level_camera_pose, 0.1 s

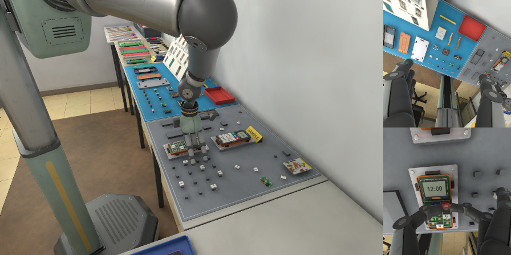R -6 528 657, -1 100 1, 36 1 -93, 12, tips 0 -17 128, 23 94 135, 0 13 131, -23 99 133. L -59 128 1158, 0 100 0, 65 0 -76, 126, tips 0 76 145, 23 -74 147, 0 -74 147, -23 -74 147. Base. Camera 557, 0 56 83, 100 0 0
R498632414499600501536501407012t500500500i500500500m500500500r500500500 L485532540500600500565500424126t500500500i500500500m500500500r500500500 B500500500

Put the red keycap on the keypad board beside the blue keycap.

R501631413500600501529501404018t500496500i500501499m500504500 L485532539
